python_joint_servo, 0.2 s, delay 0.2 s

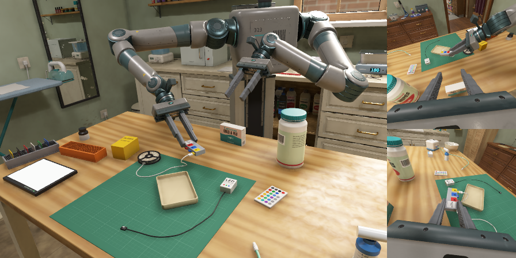R joints 39 92 -67 122 34 -14 -133, 558 -446 85, 76 32 -57, 39 -92 0, 35. L joints 62 -3 -75 128 -152 92 54, 434 -249 189, 45 -65 -60, -82 -57 0, 60. Torso joints 669. Camera 1393 -510 483, -92 9 -39, 13 99 -7
right.servo_j([0.675, 1.607, -1.162, 2.137, 0.597, -0.248, -2.326])
right.gripper.move(0.035)
left.servo_j([1.075, -0.045, -1.302, 2.238, -2.655, 1.605, 0.935])
left.gripper.move(0.060)
torso.move(0.669)

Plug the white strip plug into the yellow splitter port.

right.servo_j([0.755, 1.418, -1.070, 1.886, 0.866, -0.398, -2.556])
right.gripper.move(0.025)
left.servo_j([1.076, -0.045, -1.300, 2.241, -2.651, 1.612, 0.937])
